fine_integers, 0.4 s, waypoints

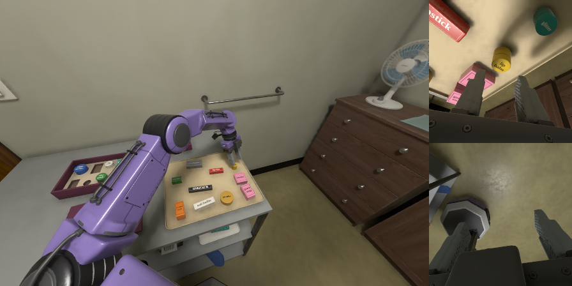R 486 -470 304, 0 0 -100, 0 -100 0, 94. L 624 134 68, -13 -35 -93, 94 -34 0, 43. Base. Camera 128 34 596, 70 31 -65, 40 -92 0
48646,-47030,30362,31411,4,2,9400,62446,13379,6800,23619,16566,-4625,4281,0,0,0

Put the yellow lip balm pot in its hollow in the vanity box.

48621,-47010,30375,31414,3,2,9400,62350,13640,3684,23604,16556,-4572,4281,0,-1,2
